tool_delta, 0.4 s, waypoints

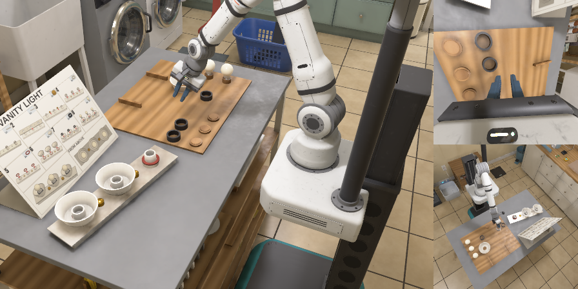R -117 878 1310, -36 92 15, -85 -39 36, 20. Base. Camera 1015, 1 64 77, 100 -2 0

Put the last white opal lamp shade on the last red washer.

R343517508501500499500 B500500500
